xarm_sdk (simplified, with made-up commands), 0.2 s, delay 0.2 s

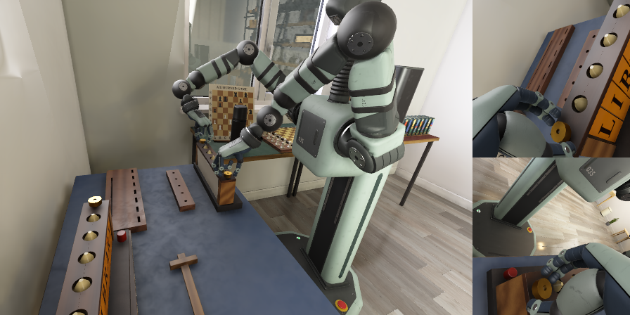R 454 -210 130, 0 0 -100, -75 66 0, 31, tips 13 18 104, 20 61 105, 5 61 105, -9 34 56. L 409 63 130, 0 1 -100, -98 19 0, 31, tips 12 -18 104, 20 -61 105, 6 -61 105, -9 -34 55. Base. Camera 562 669 463, -25 -88 -41, -97 23 10
right.set_servo_cartesian([454.3, -210.3, 130.5, -179.8, 0.2, -131.1])
right.set_gripper_position(322)
right.move_thumb(12.6, 17.6, 104.3)
right.move_index(20.3, 60.5, 105.1)
right.move_middle(5.4, 60.9, 105.2)
right.move_ring(-8.7, 34.0, 55.5)
left.set_servo_cartesian([409.5, 63.0, 129.7, 179.7, 0.3, -101.2])
left.set_gripper_position(327)
left.move_thumb(12.4, -17.6, 104.3)
left.move_index(19.9, -61.4, 104.9)
left.move_middle(5.7, -61.0, 105.1)
left.move_ring(-8.7, -34.2, 54.9)
base.move(0.0, 0.0, 0.0)

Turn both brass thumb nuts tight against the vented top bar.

right.set_servo_cartesian([454.2, -211.0, 130.1, -180.0, 0.5, -85.0])
right.set_gripper_position(325)
right.move_thumb(12.5, 17.7, 104.2)
right.move_index(20.3, 60.9, 105.1)
right.move_middle(5.4, 60.9, 105.1)
right.move_ring(-8.7, 34.1, 55.0)
left.set_servo_cartesian([410.5, 61.7, 130.5, 180.1, 0.3, -54.8])
left.set_gripper_position(330)
left.move_thumb(12.5, -17.6, 104.3)
left.move_index(19.9, -62.2, 105.2)
left.move_middle(5.7, -60.9, 105.1)
left.move_ring(-8.7, -34.2, 55.0)
base.move(-0.1, 0.0, 0.0)
